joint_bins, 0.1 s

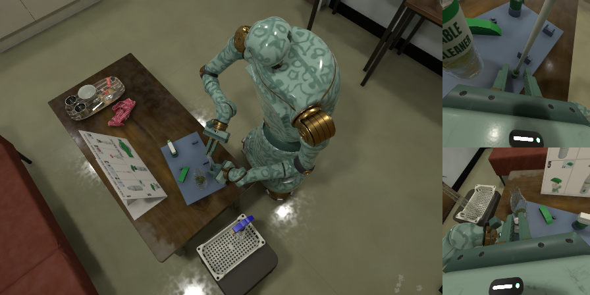R joints 49 28 -74 130 19 -83 -105, 474 15 706, 68 48 -55, 57 -82 0, 11. L joints 10 4 -18 96 -149 57 -76, 475 16 526, 42 -71 -57, -86 -51 0, 32. Torso joints 132. Base. Camera 627 562 1866, -17 -42 -89, -90 44 -4

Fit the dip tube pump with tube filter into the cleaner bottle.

128 128 128 128 128 128 128 0 127 128 128 128 127 128 129 0 128 128 128 128
